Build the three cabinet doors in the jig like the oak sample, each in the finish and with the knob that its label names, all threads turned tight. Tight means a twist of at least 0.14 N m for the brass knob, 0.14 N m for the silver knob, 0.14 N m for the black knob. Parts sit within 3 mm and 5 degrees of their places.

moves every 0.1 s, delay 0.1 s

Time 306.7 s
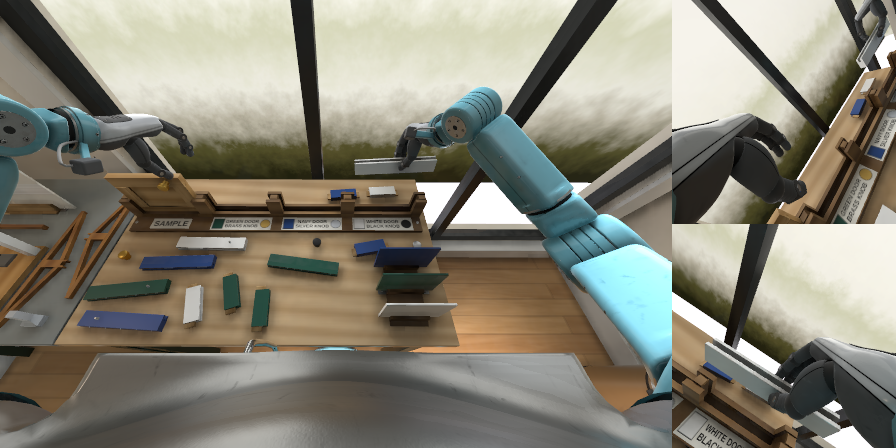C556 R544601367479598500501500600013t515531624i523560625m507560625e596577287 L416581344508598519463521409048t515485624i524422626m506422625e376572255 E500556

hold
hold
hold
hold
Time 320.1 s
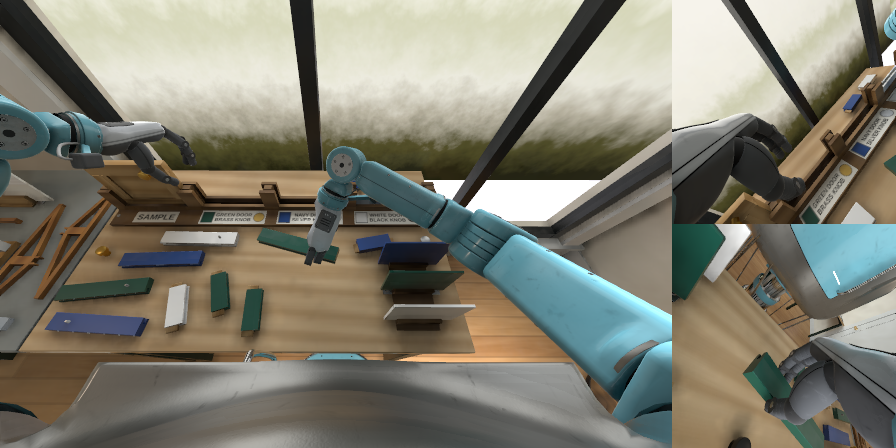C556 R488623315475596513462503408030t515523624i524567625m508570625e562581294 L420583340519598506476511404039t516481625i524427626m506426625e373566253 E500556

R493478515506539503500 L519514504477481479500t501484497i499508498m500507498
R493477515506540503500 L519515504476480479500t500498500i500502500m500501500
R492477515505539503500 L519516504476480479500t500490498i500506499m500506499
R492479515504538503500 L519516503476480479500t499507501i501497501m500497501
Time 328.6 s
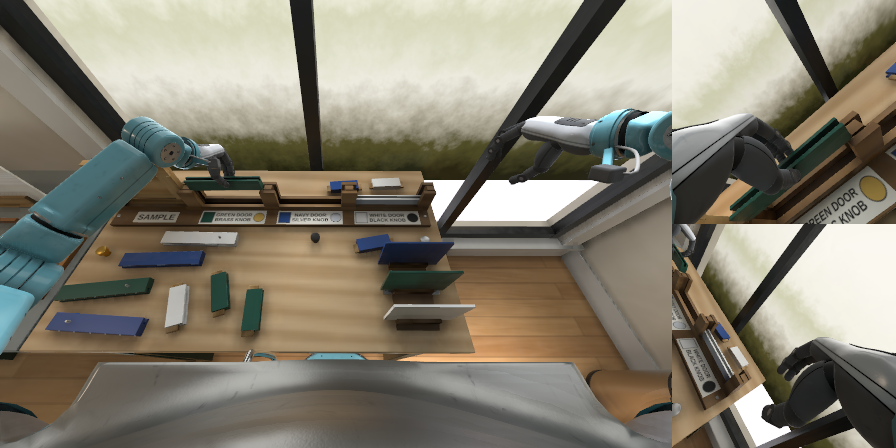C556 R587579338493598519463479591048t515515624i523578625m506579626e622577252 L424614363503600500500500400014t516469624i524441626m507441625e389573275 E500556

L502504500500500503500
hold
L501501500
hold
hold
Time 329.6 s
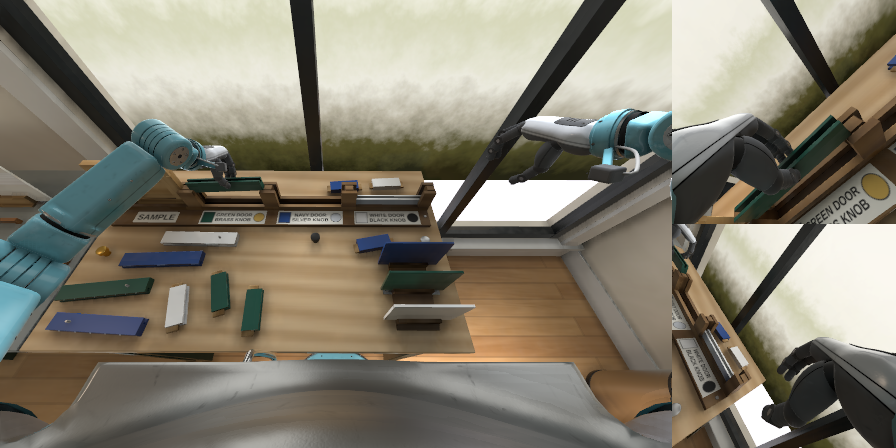C556 R587579338493598519463479591048t515515624i523578625m506579626e622577252 L425615364498600501500501400014t516469624i524441626m507441626e390574276 E500556

L500506500
hold
L500501500
hold
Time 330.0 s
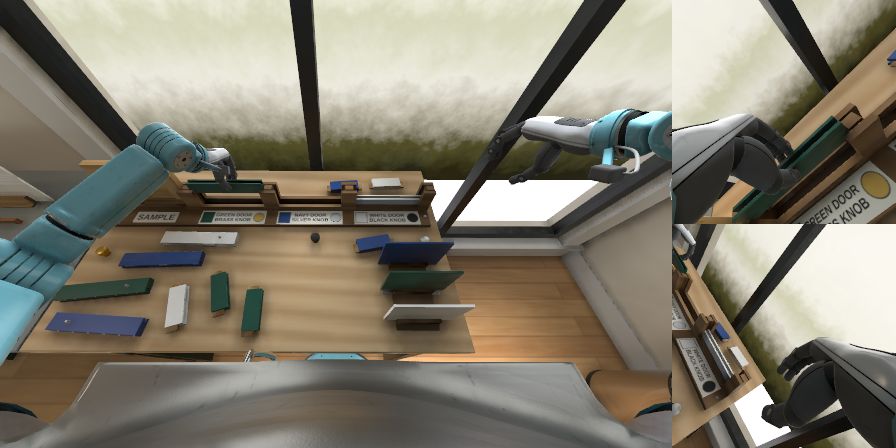C556 R587579338493598519463479591048t515515624i523578625m506579626e622577252 L425617364496600501500501400014t516469624i524441626m507441625e390574276 E500556

L500500500
hold
L500501500
L500503500
L500509499501500499500
L500518499
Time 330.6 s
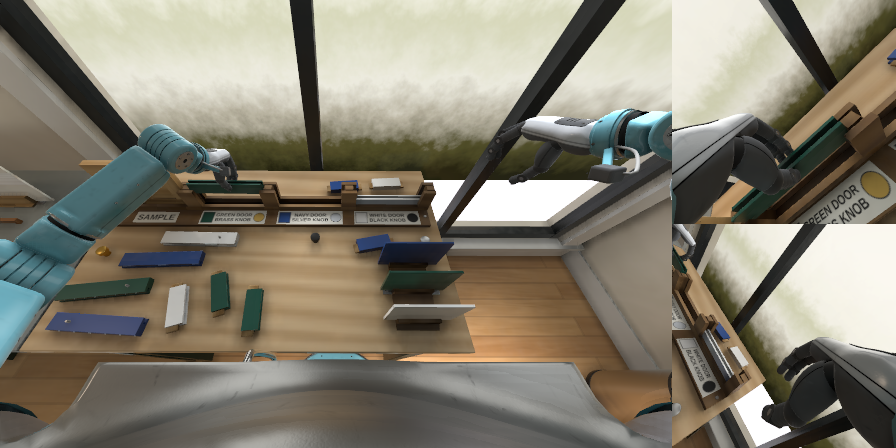C556 R587579338493598519463479591048t515515624i523578625m506579626e622577252 L425618364496600501500501400014t516469624i524441626m507441625e390575276 E500556

L500523500
L500525500
L500522500
L500517500
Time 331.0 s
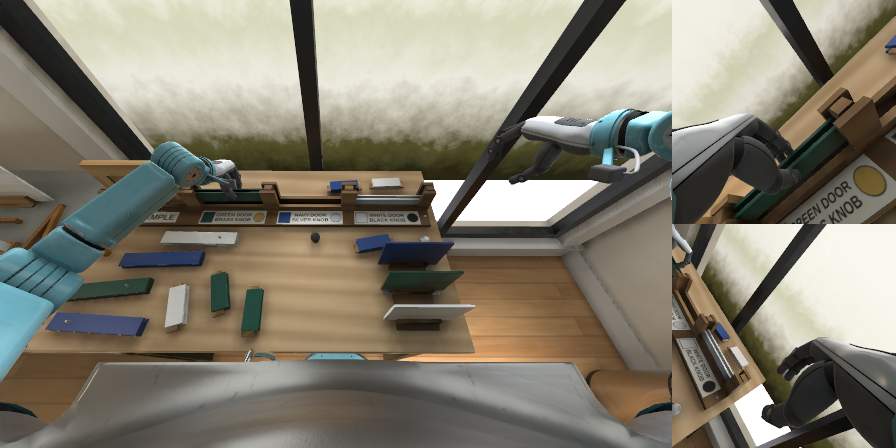C556 R587579338493598519463479591048t515515624i523578625m506579626e622577252 L425627364497600502500502400014t516469624i524441626m507441625e392578274 E500556

L500512500
L500509500
L500506500
L500504500
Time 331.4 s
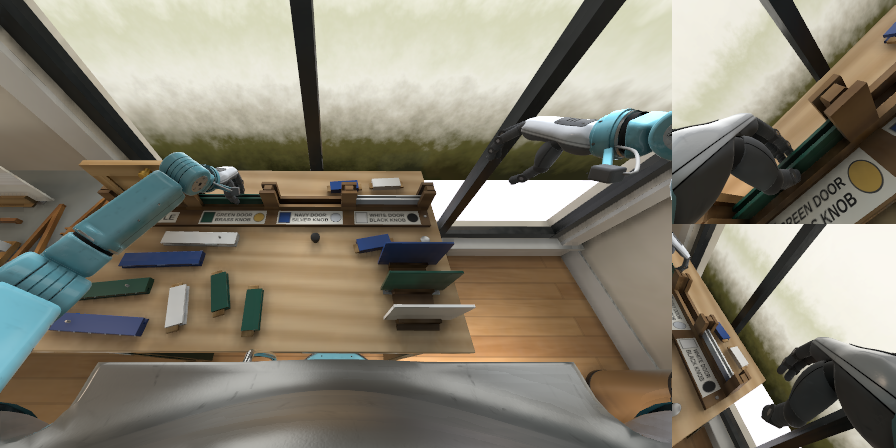C556 R587579338493598519463479591048t515515624i523578625m506579626e622577252 L425632364497600502500502400014t516469624i524441626m507441625e393580273 E500556

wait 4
Lt501489497i499505499m499505498
Lt501500500i500501500m500501500
L500500500t500501500i500499500m500499500
Lt500502500i500498500m500498500
Lt500502500i500498500m500498500
L500499499t500502500i500497500m500497500
L500495499t500503500i500496500m500496500
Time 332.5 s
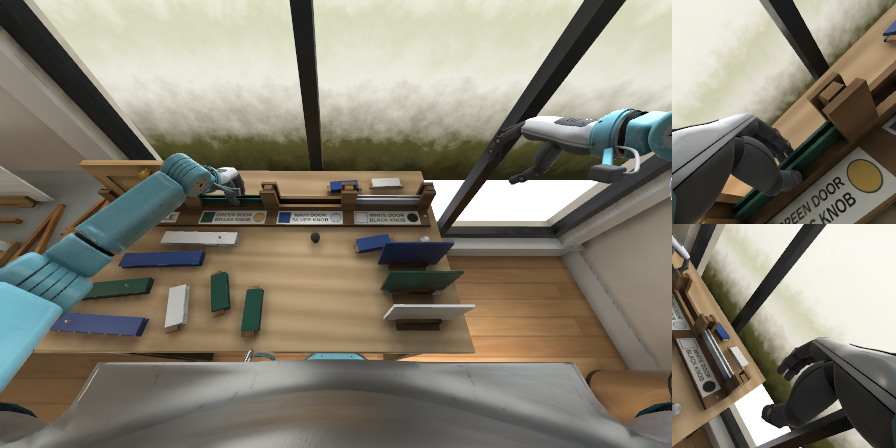C556 R587579338493598519463479591048t515515624i523578625m506579626e622577252 L425633364497600502500502400019t516472625i524438626m507438626e393581273 E500556

L499488499t500501500i500495500m500495500
L500479498500501500500m499497500e492490502
L500473495499502499500
L500476485497508497500t499505500i499494499m499494499
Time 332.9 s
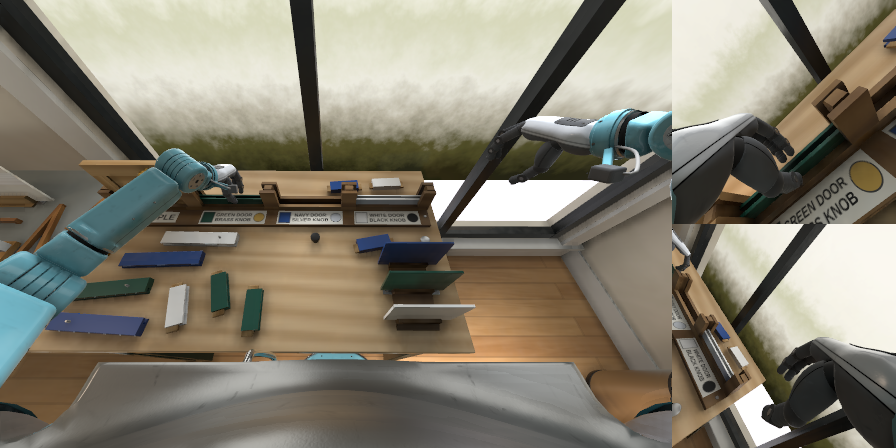C556 R587579338493598519463479591048t515515624i523578625m506579626e622577252 L425628363497600502500502400025t516474624i524434626m507434626e391578273 E500556

L500483472495515494500t499511500i499489499m500488499
L499495457492524490500
L499503446490530487500i500493500m500493500
L499507441489534485500
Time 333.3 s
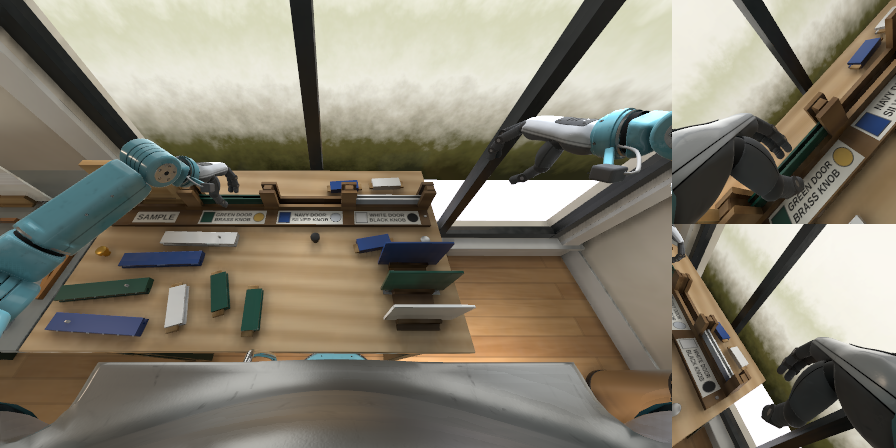C556 R587579338493598519463479591048t515515624i523578625m506579626e622577252 L425621352504600494479495402043t515482625i523424625m506424625e382572267 E500556

L499508439489535485500
L500509440489535485500
L500509440488535485500
L501509441488534485500
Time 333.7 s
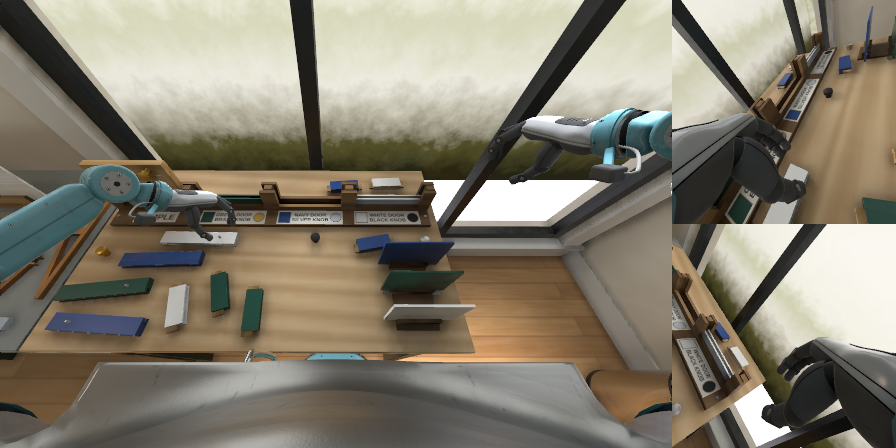C556 R587579338493598519463479591048t515515624i523578625m506579626e622577252 L425624326517595474434491425048t515484624i524422625m506422625e374567256 E500556

L501508446489531486500
L501507458492524489500
L501505472494516493500
L501503486496509496500
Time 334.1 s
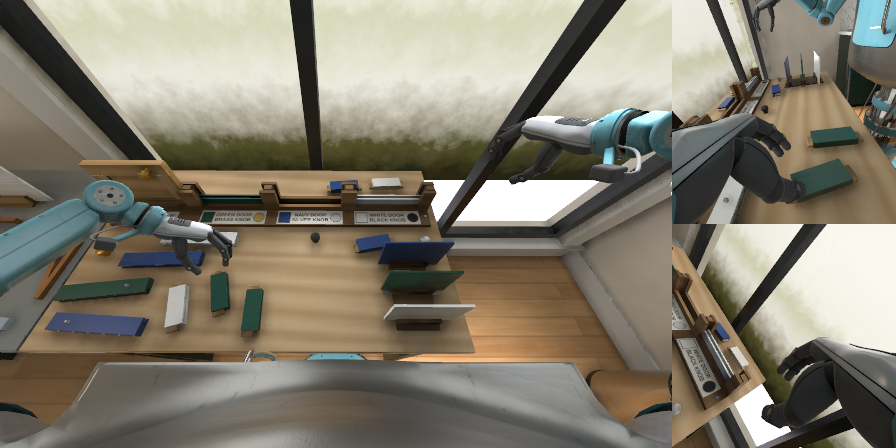C556 R587579338493598519463479591048t515515624i523578625m506579626e622577252 L426626303518587454408498461048t515484624i524422625m506422625e374569253 E500556

hold
hold
L500500500
hold
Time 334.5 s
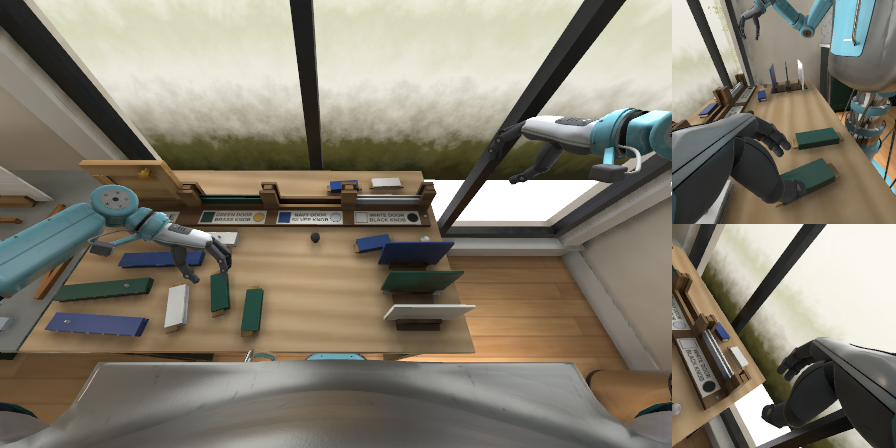C556 R587579338493598519463479591048t515515624i523578625m506579626e622577252 L426627299517584449405500468048t515484624i524422625m506422625e375570253 E500556

L500503500
L500507500
L500514500501500501500
L500520500
L500522500
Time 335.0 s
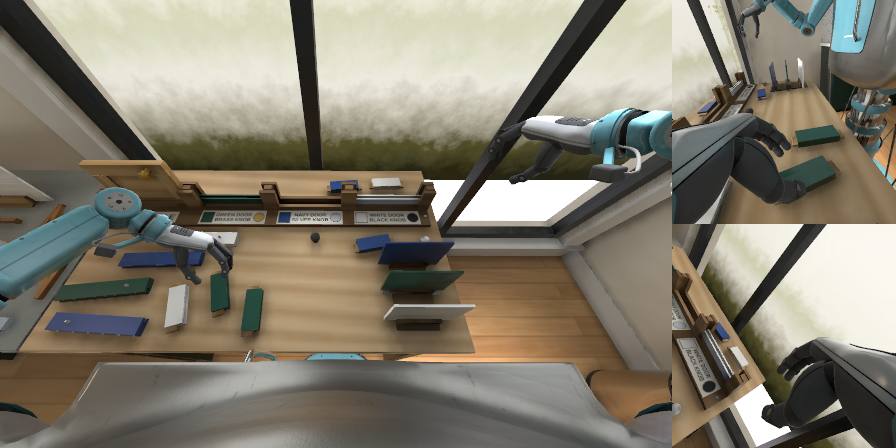C556 R587579338493598519463479591048t515515624i523578625m506579626e622577252 L426630299517585450405500468048t515484624i524422625m506422625e376571254 E500556

L500520500
L500515500t500494500i500505500m500505500
L500510500
L500506501m500505500
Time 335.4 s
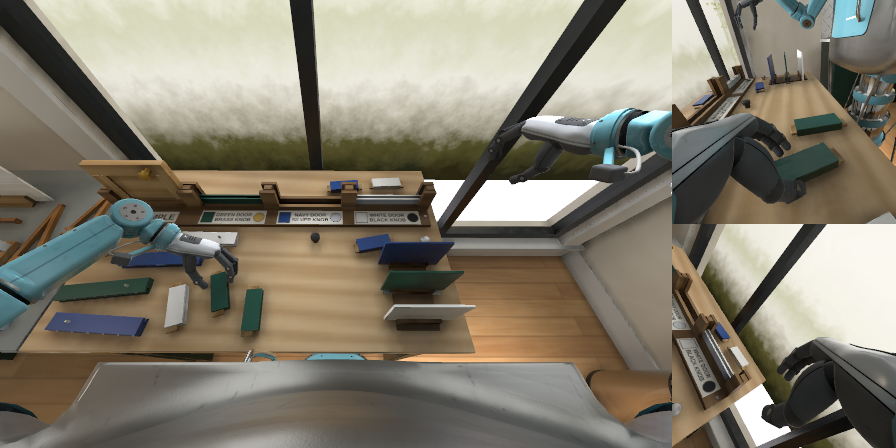C556 R587579338493598519463479591048t515515624i523578625m506579626e622577252 L426638299517585450405500468046t515484625i524423625m506422625e378575254 E500556

Lt500495500i500505500m500505500
Lt500496500i500505500m500505500
L499501500t500496500
Lt500501500i500499500m500502500
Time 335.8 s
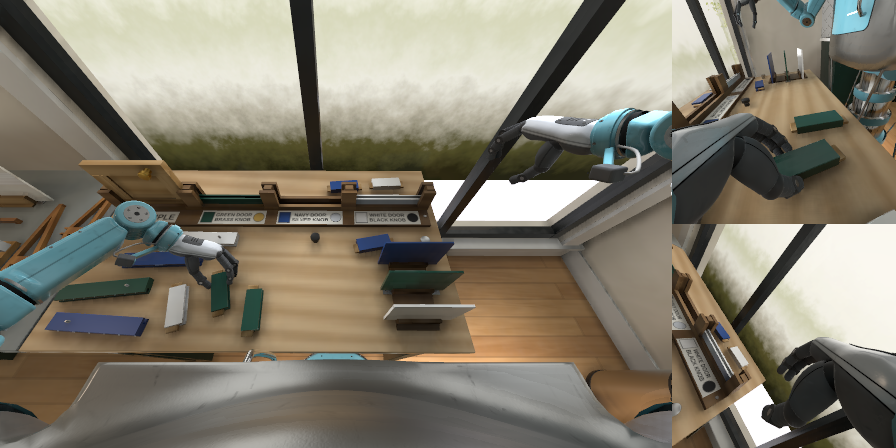C556 R587579338493598519463479591048t515515624i523578625m506579626e622577252 L426640300517585450405500468035t515478625i524428626m507429625e379576255 E500556

Lt501493498i500503499m500502499
Lt501486497i499506499m499505499
Lt502481495i499509498m499507497
L500498500t501483496i499509498m499508498
L500493500i499510498
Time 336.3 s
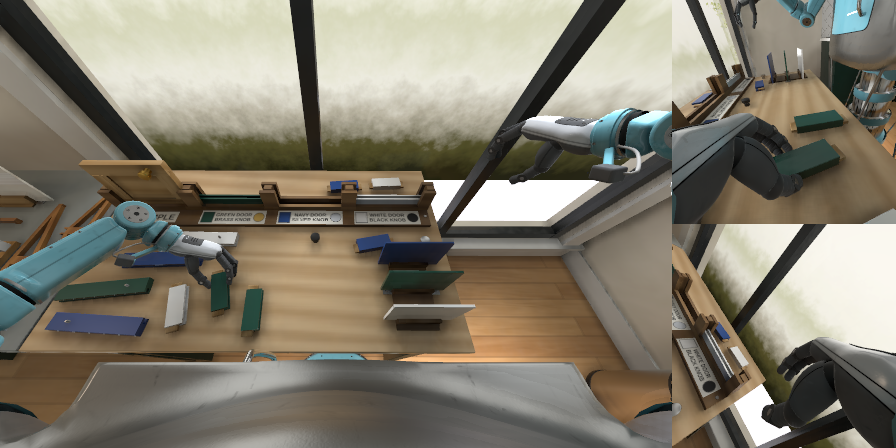C556 R587579338493598519463479591048t515515624i523578625m506579626e622577252 L426640300516585450405500468032t515476624i524428625m506430625e379576255 E500556

L500485500t501486497i499509498m500506498
L500477500t501489498i499507499m500505499
L500476500
L500481500
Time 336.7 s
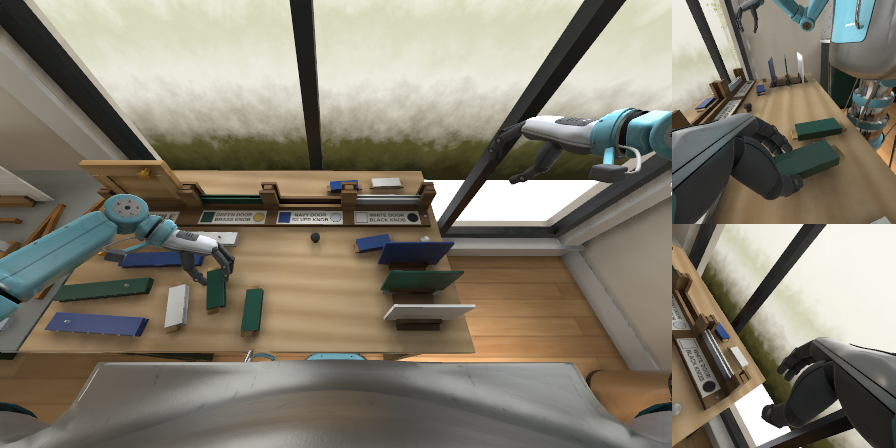C556 R587579338493598519463479591048t515515624i523578625m506579626e622577252 L426633300516585450405500468033t515477624i524429625m506430625e377573254 E500556

L500488500
Lt501486497i499508498
Lt502485497i499509498m500506498
Lt502483496i499510498m500507498
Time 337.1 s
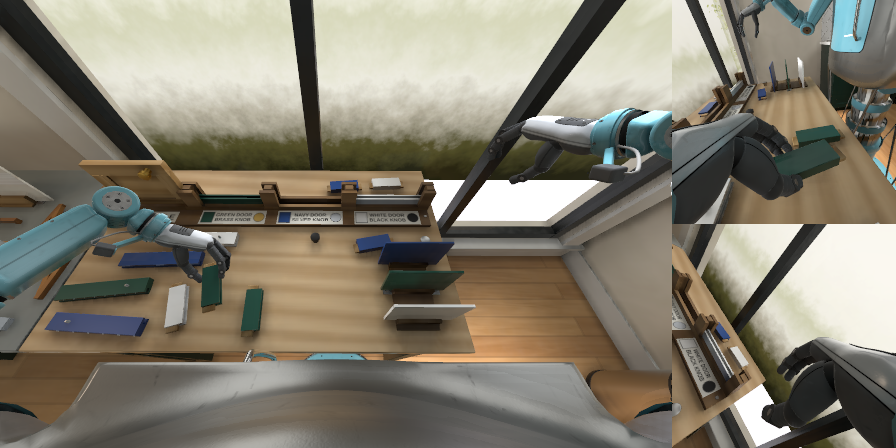C556 R587579338493598519463479591048t515515624i523578625m506579626e622577252 L426628300516585450405500468032t515477624i523429625m506430625e375571253 E500556

hold
L500499501
L497495507505501501500
L493490515512502502500e495489500
L488481527522504503500
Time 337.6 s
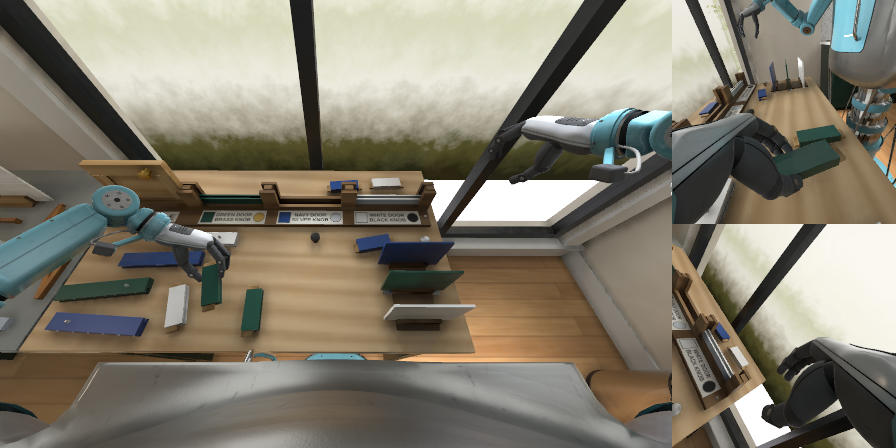C556 R587579338493598519463479591048t515515624i523578625m506579626e622577252 L425628301516586452405500469032t515477624i523429626m507430625e375571253 E500556

L484474538530506504500t501486497i499508498m499506498
L480470545536506505500t501488498i500507499m499504499
L479469547538506506500
L479470547539506506500t501487497i500507498
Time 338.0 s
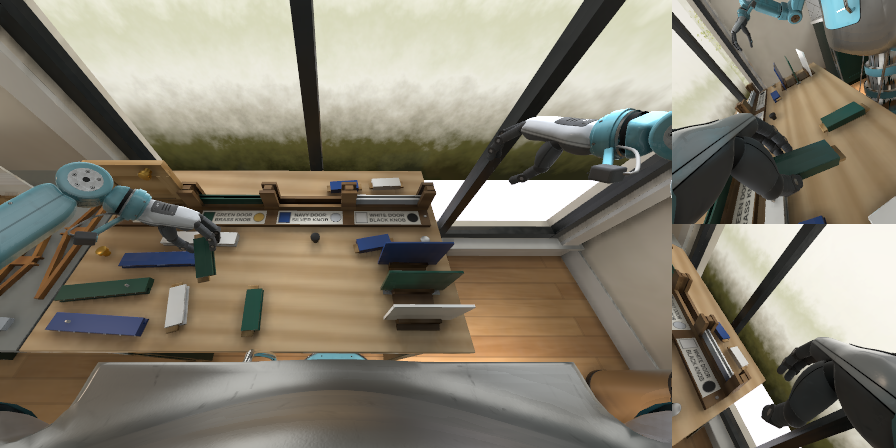C556 R587579338493598519463479591048t515515624i523578625m506579626e622577252 L419619317508599489403506477032t515477624i523429626m506430625e372564252 E500556

L479471548539507506500t502485497i499508498m500506498
L478472548539506507500t501487497i499507498m500505498
L478473548539506506500t502486496i499508498m500506498
L478476546538506506500t502484496i499509498e503509500
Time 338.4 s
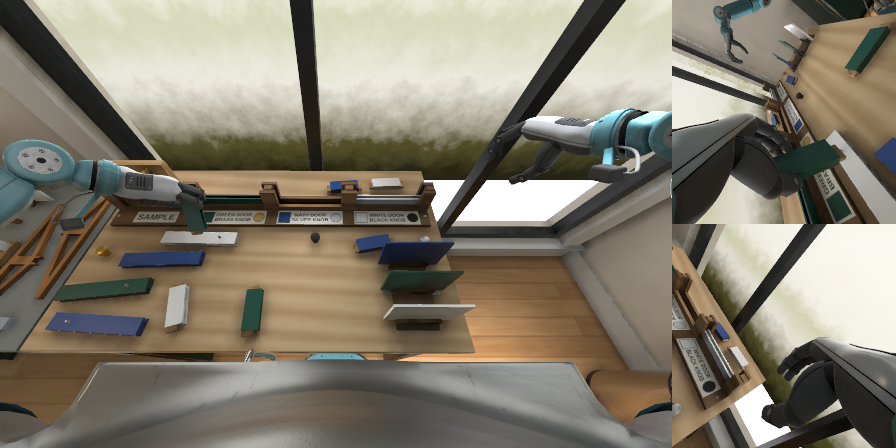C556 R587579338493598519463479591048t515515624i523578625m506579626e622577252 L409606339501590544401506490032t515477624i524429625m506430625e370561250 E500556

L480480543535506505500t502483496m500507498e507516505
L485491533526505502500
L491501521517504500500
L496506510509502499500t501486497i499508498m499506498
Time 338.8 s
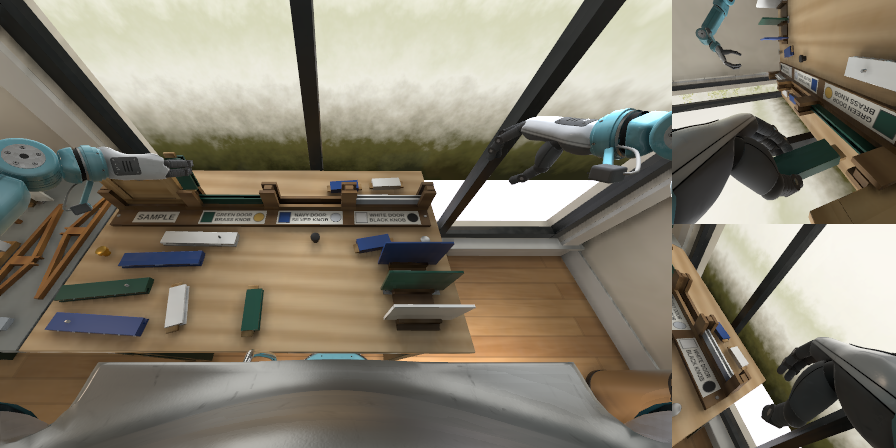C556 R587579338493598519463479591048t515515624i523578625m506579626e622577252 L401597358502560580400503500032t515476624i524429625m507430625e373567252 E500556

L499507503503501499500t501489498i499507499m499504499
L500505500
hold
L500501500500500500500
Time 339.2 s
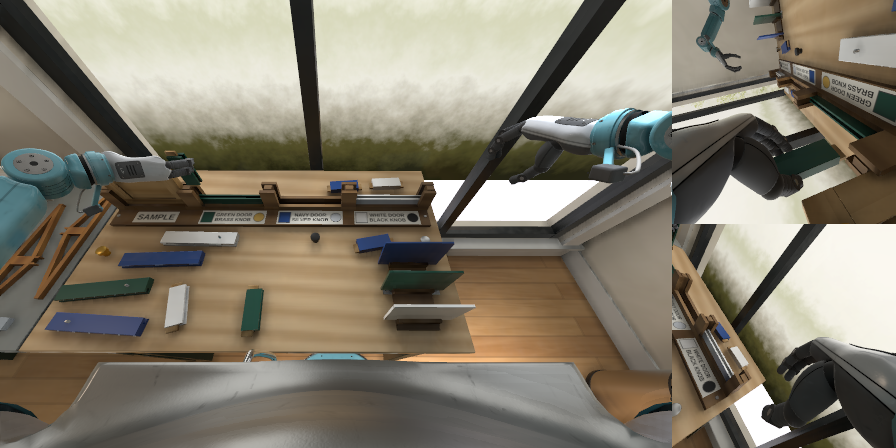C556 R587579338493598519463479591048t515515624i523578625m506579626e622577252 L400599361505553585400504503033t515477624i524429625m506430625e376572253 E500556

hold
hold
hold
hold
L501501499500499501500
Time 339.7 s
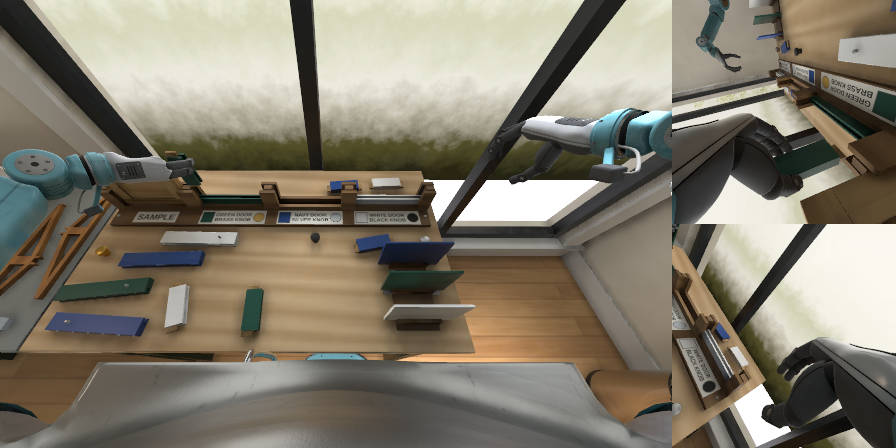C556 R587579338493598519463479591048t515515624i523578625m506579626e622577252 L400599361505553585400504503033t515477624i524429626m506430625e376572253 E500556

L501501499501498501500
L501502499501498501500
L500505500
L500509500
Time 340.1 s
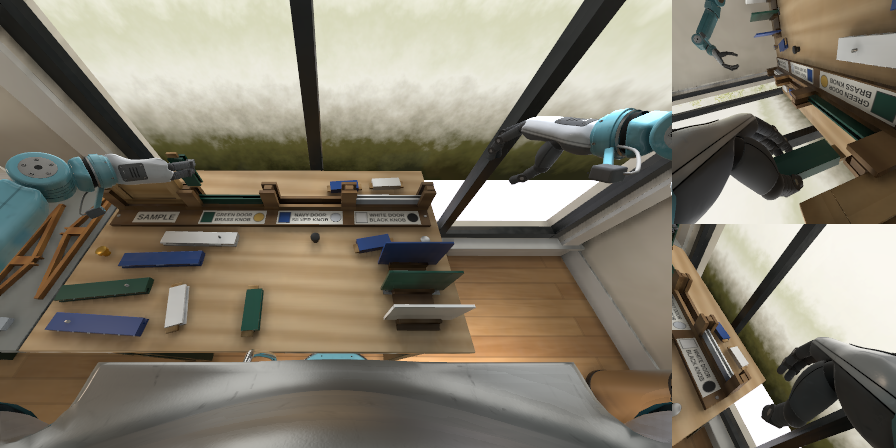C556 R587579338493598519463479591048t515515624i523578625m506579626e622577252 L401600361502552585400503501033t515477624i524429626m506430625e375572252 E500556

L500511500
L500511500
L501510500
L500508500
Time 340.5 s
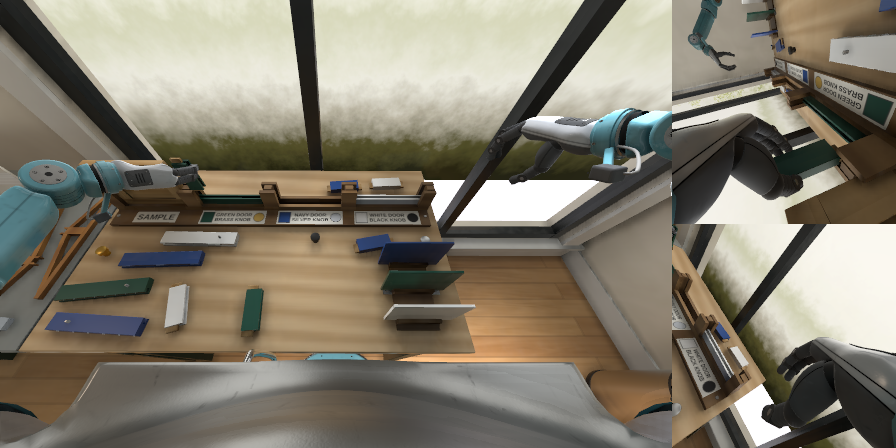C556 R587579338493598519463479591048t515515624i523578625m506579626e622577252 L401604361502552585400503501033t515477624i524429626m506430625e377574252 E500556

L500505500
L500503500
hold
hold
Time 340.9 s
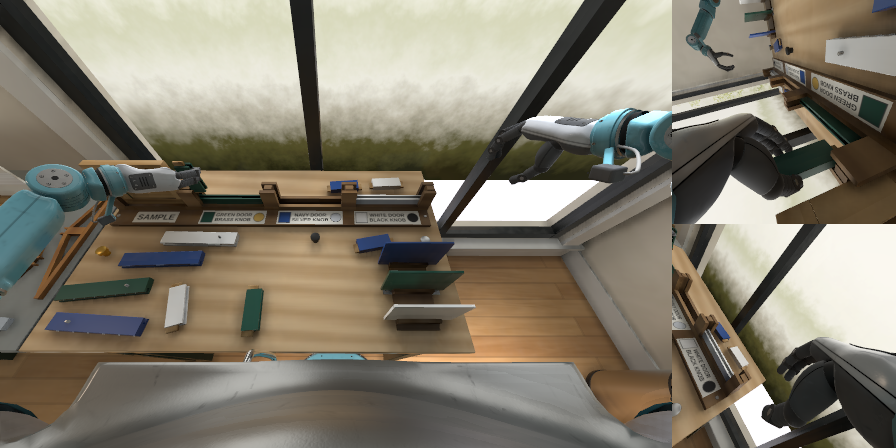C556 R587579338493598519463479591048t515515624i523578625m506579626e622577252 L401606361502552585400503501033t515477624i524429626m506430625e377575252 E500556

hold
L499503500499499501500
L498507500
L498510500498499501500
L498511500
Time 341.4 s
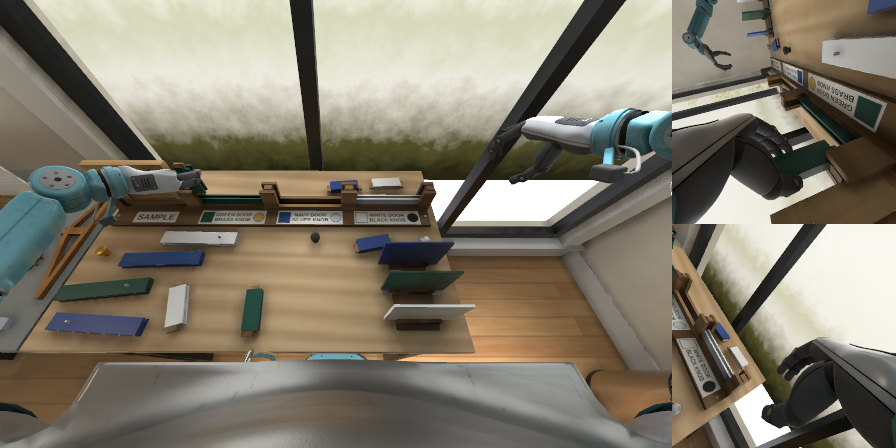C556 R587579338493598519463479591048t515515624i523578625m506579626e622577252 L400608361501553585400502500033t515477624i524429626m506430625e378575252 E500556

L499510501
L499510500
L499508500
L500506500
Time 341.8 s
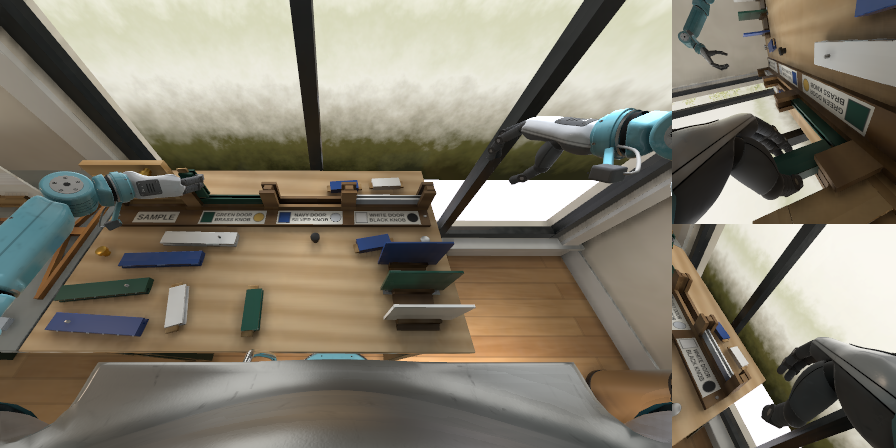C556 R587579338493598519463479591048t515515624i523578625m506579626e622577252 L400613361501554584400502500033t515477624i524429626m506430625e379577253 E500556

L500504500
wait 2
L499500500t500491498i500506499m500503499
Lt500497500i500502500m500501500
Lt500501500i500499500m500499500
Lt500502500i500499500m500499500
Lt500502500i500498500m500498500
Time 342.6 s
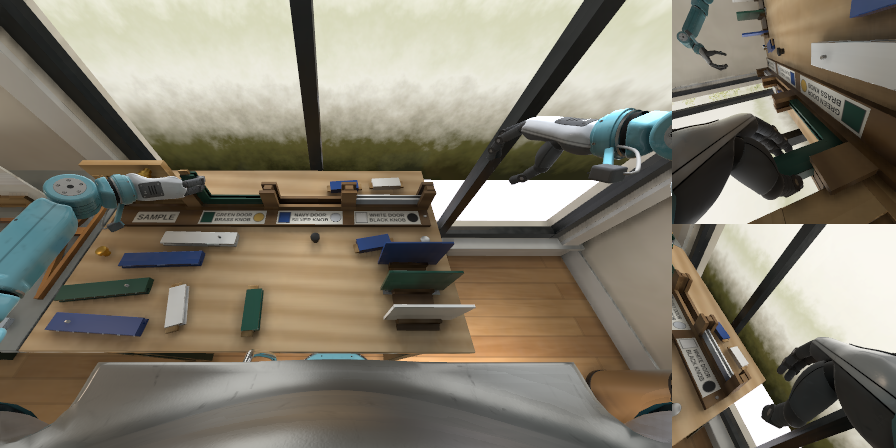C556 R587579338493598519463479591048t515515624i523578625m506579626e622577252 L400614361501554584400502500035t515478625i524427626m506429625e379578253 E500556

L500499500t500502500i500498500m500498500
L500497496t500504500i500496500m500496500
L500494490t500503500
L500489483499499500500i500498500e487486482
L500485478498498499500t500502500m500499500e483480478
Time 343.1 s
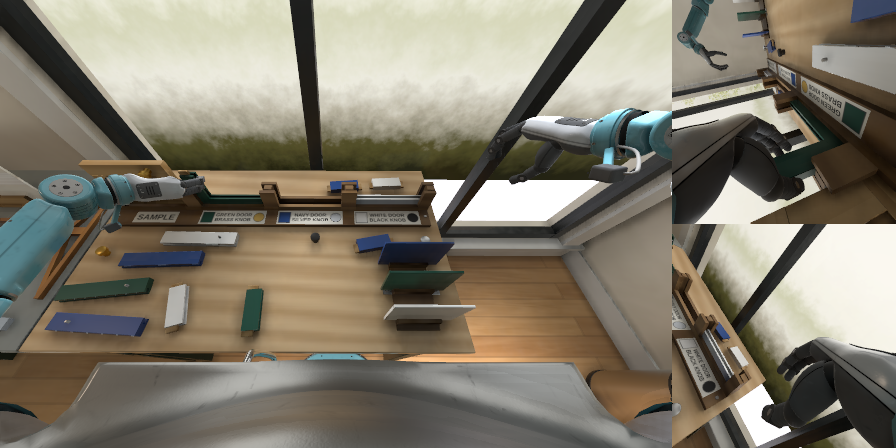C556 R587579338493598519463479591048t515515624i523578625m506579626e622577252 L400613359500554584400502499042t515481624i524423626m506425625e378577250 E500556

L500485478495494495500t500503500i500498500m500498500
L501488483491489491500m500498500
L501490490486483486500i500499500m500498500
L501492494483478483500
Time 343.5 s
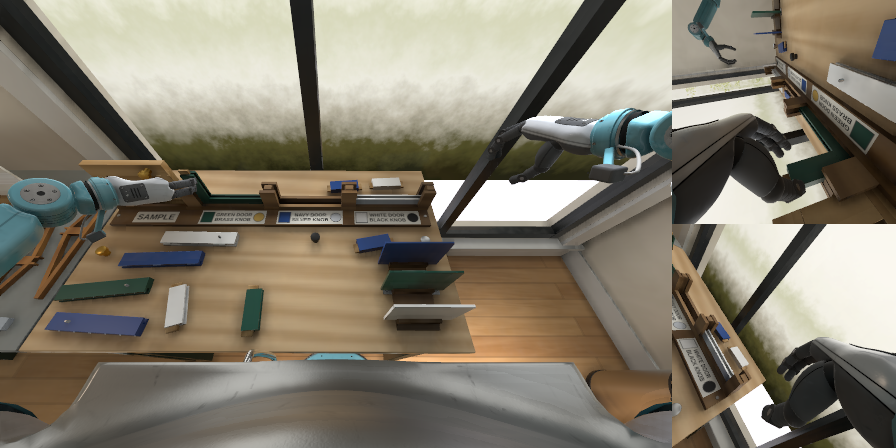C556 R587579338493598519463479591048t515515624i523578625m506579626e622577252 L399607351496561579401508490047t514484624i524422626m506423625e371568242 E500556

L500493496482476482500
L500493496481476481500t501500500
L500493497481476481500
L499494497481476481500
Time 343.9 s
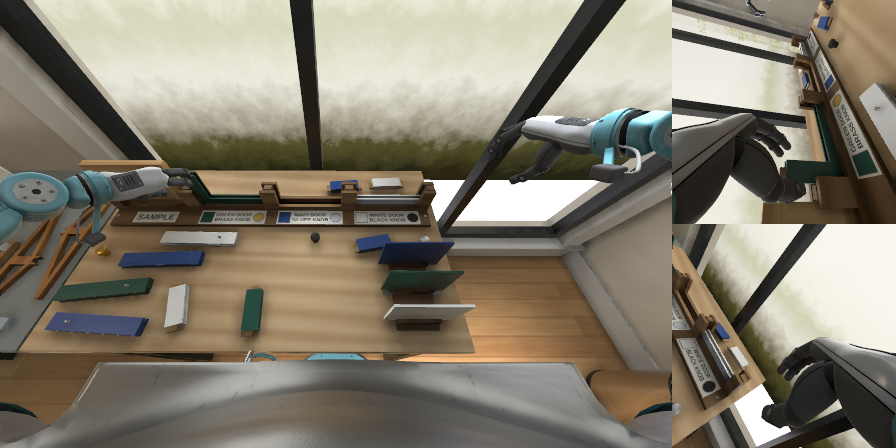C556 R587579338493598519463479591048t515515624i523578625m506579626e622577252 L399605347491580559414524454048t515484624i524422626m506422625e367555242 E500556

L499494497481476481500
L498494496481476482500
L498494491483476485500
L498496485485476489500
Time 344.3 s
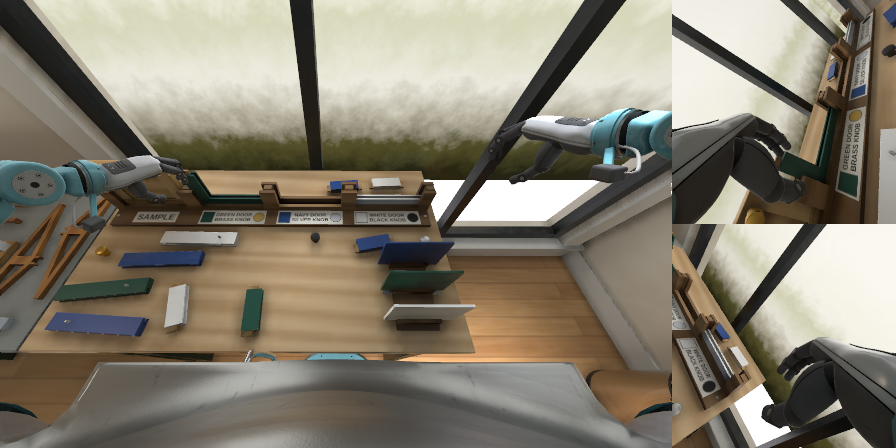C556 R587579338493598519463479591048t515515624i523578625m506579626e622577252 L399603345498595532443526422048t515484624i524422626m506422625e367551244 E500556

L497498474488478496500
L497500464491480503500
L498502458493482508500
L498506458494483510500
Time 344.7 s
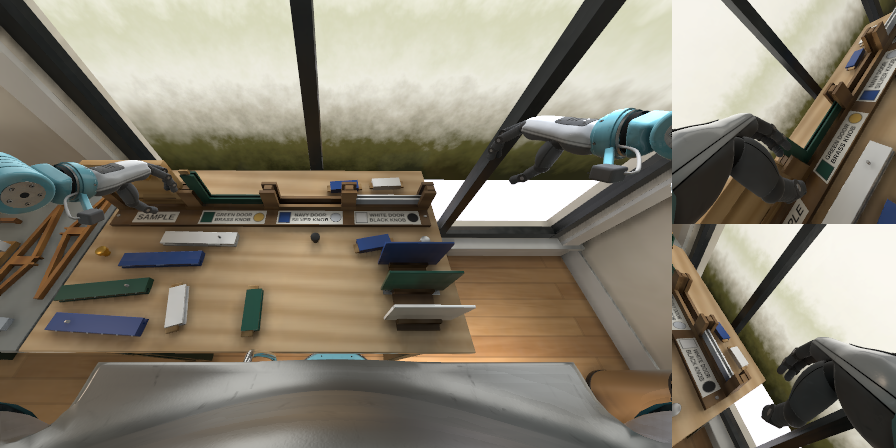C556 R587579338493598519463479591048t515515624i523578625m506579626e622577252 L398602334497599515472513405048t515484624i524422626m506422625e365540239 E500556

L497519466495485509500
R500500500 L498534476495487508500
L499547485496489507500
L500552491497491506500
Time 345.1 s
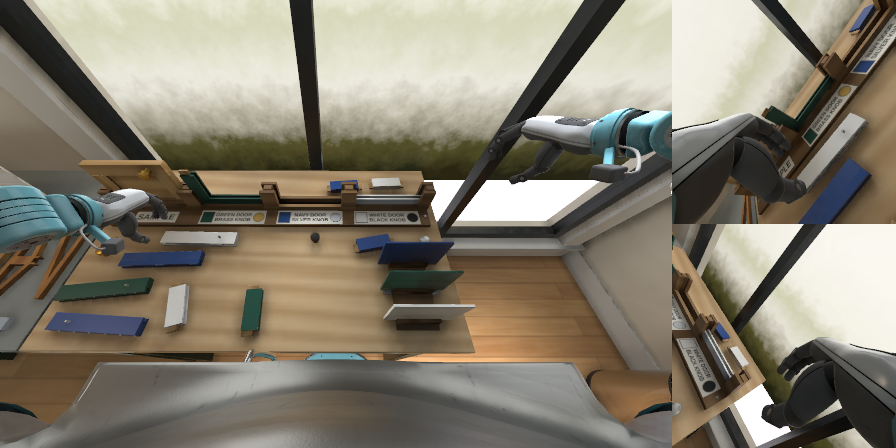C556 R587579338493598519463479591048t515515624i523578625m506579626e622577252 L396610319481598505493503400048t515484624i524422626m506422625e365534237 E500556

L500543494497494504500
L500528496498496503500
L500513499
hold
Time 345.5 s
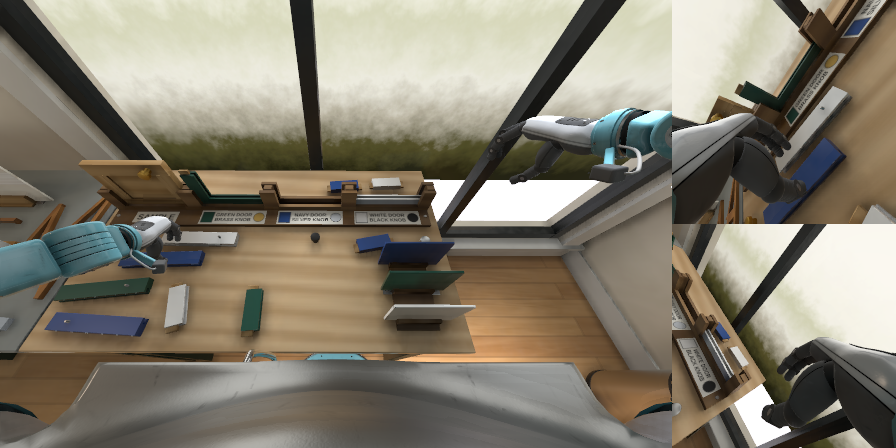C556 R587579338493598519463479591048t515515624i523578625m506579626e622577252 L396627316475597499503499400048t515484624i524422626m506422625e366550240 E500556

L500501500
L500500500
hold
L500502500
L500506500
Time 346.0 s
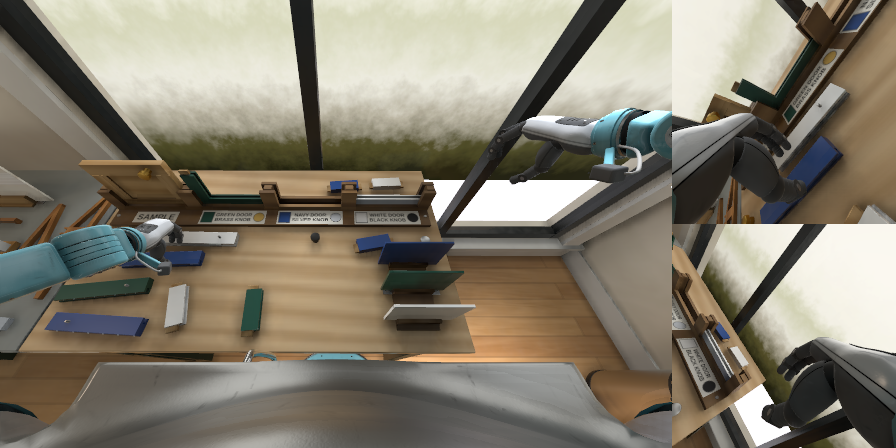C556 R587579338493598519463479591048t515515624i523578625m506579626e622577252 L396628316474597499503499400048t515484624i524422626m506422625e366551240 E500556

L500513500
L500519501
L500521501
L500519500
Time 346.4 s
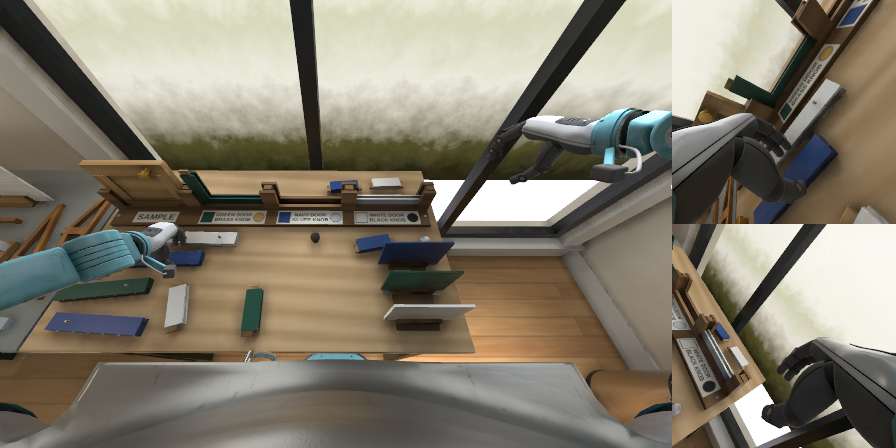C556 R587579338493598519463479591048t515515624i523578625m506579626e622577252 L396633316474597499503499400048t515484624i524422626m506422625e367555240 E500556

L500514500t500495500i500506499m500505500
L500510500501500500500
L500506500t500495500i500506500m500505500
Lt500495500i500505500m500505500
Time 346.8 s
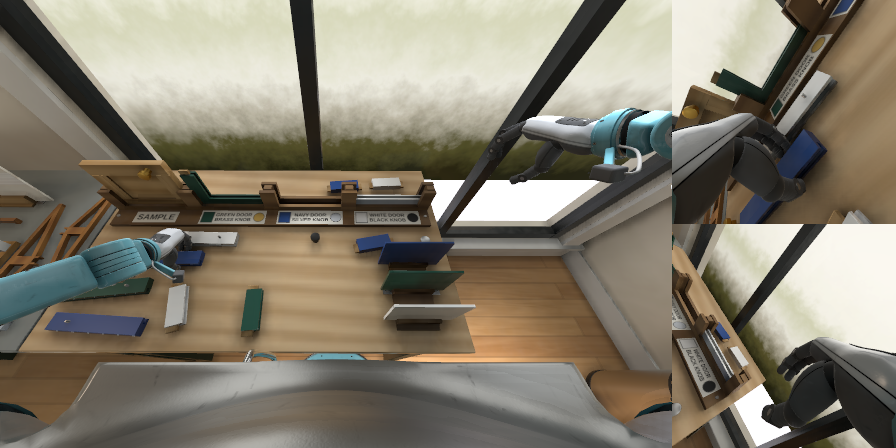C556 R587579338493598519463479591048t515515624i523578625m506579626e622577252 L396639316474597499503500400041t515481625i524426625m506425625e368560240 E500556

Li500504500m500505500
Lt500501500i500506500m500505500
Lt500493498i500504499m500503499
Lt502476493i499511497m500509496
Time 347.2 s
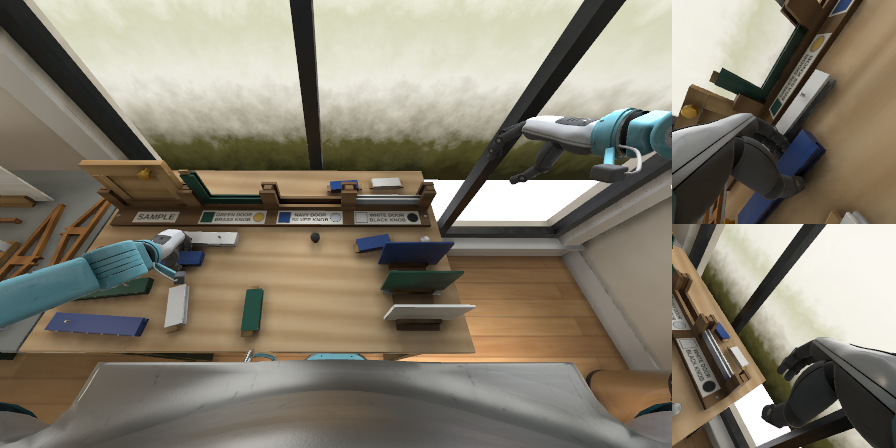C556 R587579338493598519463479591048t515515624i523578625m506579626e622577252 L396640316474597500503500400035t515480625i524429626m506430626e368560240 E500556

Lt504460485i498516494m500515493
Lt504459483i497519494m499518492
L500497500i497521494m499519492
L500491500t504462484m499520492
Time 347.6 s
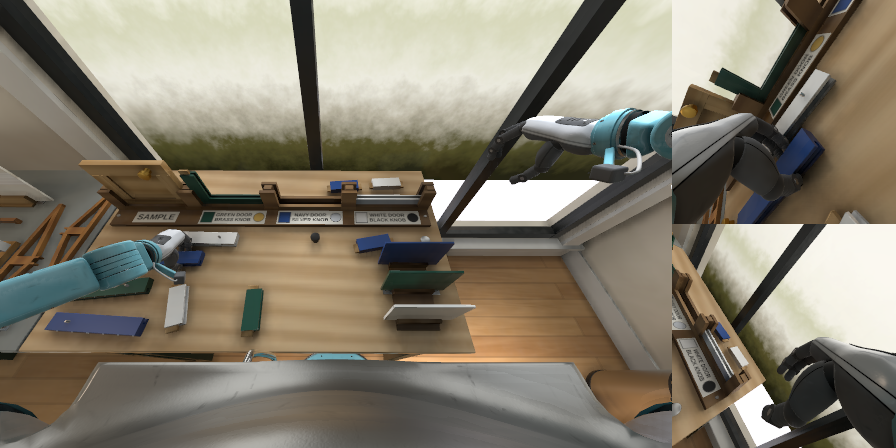C556 R587579338493598519463479591048t515515624i523578625m506579626e622577252 L396640316474597500503500400030t516475623i524431625m507430625e368560240 E500556

L500482500i498521493
L500473500
L500472500
L500478500
